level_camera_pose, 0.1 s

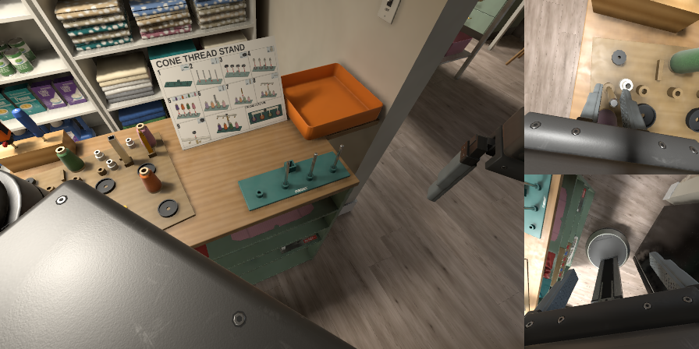R 271 259 132, 0 100 0, 87 0 -49, 110. L -727 572 369, -13 94 32, 93 0 36, 28. Base. Head 29 54. Camera 1528, 0 81 58, 100 0 0
R568565283500600500587500451110 L318643342487594532593500536028 B500500500 E500500

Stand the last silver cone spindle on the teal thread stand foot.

L318643342487594532593500536000
